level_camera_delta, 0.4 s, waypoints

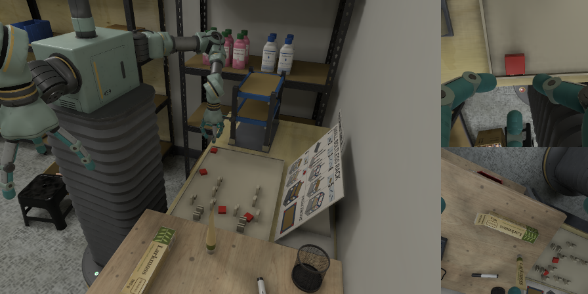R -344 363 444, 0 100 0, 39 0 92, 142, tips 0 -82 147, 71 41 147, -71 41 147. L -17 695 1092, -1 100 -1, 17 -1 -99, 44, tips 0 30 146, 26 -15 147, -26 -15 146. Base. Camera 781, 2 57 82, 100 -3 0

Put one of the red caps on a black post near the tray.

R500500501500500500500t500500500m500500500 L501565498501501499500t500500500i500500499m500500500 B500500500
